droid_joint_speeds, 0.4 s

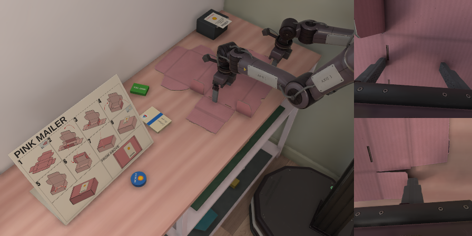R joints -11 4 -8 97 -4 -81 13, 402 -188 29, 9 -1 -100, -1 -100 1, 0. L joints 22 -6 -20 56 -9 -78 29, 523 59 15, 0 0 -100, -1 -100 0, 109. Torso joints 931. Base. Camera 108 1020 1076, 36 -53 -77, -83 -56 0

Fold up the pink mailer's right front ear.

[-0.01, -0.01, 0.02, 0.03, -0.01, -0.02, -0.02, 0.99, 0.00, 0.00, 0.00, 0.00, 0.00, 0.00, 0.00, 0.00, 0.000, 0.000, 0.000, 0.000]
